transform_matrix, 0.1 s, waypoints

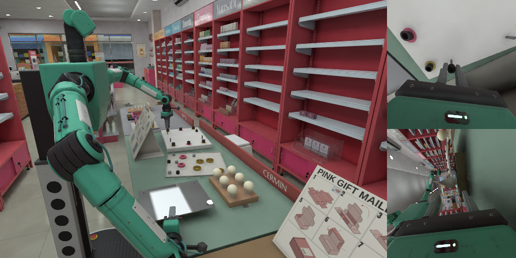R 414 -482 69, 12 99 -10, 2 -10 -99, 55. L 471 535 98, 0 -1 -100, -53 -85 1, 19. Base. Camera 371 -1176 618, 16 94 -30, 98 -18 -2
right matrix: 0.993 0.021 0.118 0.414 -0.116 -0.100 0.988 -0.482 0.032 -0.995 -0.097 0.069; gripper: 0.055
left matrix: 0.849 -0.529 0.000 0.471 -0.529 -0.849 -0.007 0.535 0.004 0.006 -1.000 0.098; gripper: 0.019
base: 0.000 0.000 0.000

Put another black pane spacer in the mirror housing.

right matrix: 0.993 0.024 0.117 0.414 -0.114 -0.103 0.988 -0.483 0.036 -0.994 -0.099 0.069
left matrix: 0.845 -0.534 0.003 0.471 -0.534 -0.845 -0.005 0.539 0.005 0.003 -1.000 0.087; gripper: 0.013
